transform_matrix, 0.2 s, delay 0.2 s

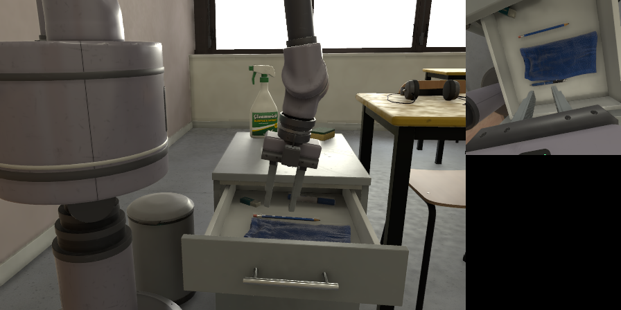R 359 -184 122, -9 16 -98, 81 -56 -16, 40. Camera -68 -812 430, 43 86 -26, 89 -45 -1
matrix: 0.573 0.815 -0.089 0.359 0.816 -0.556 0.156 -0.184 0.077 -0.162 -0.984 0.122; gripper: 0.040

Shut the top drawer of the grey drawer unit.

matrix: 0.573 0.819 -0.036 0.329 0.805 -0.554 0.213 -0.242 0.155 -0.151 -0.976 0.126
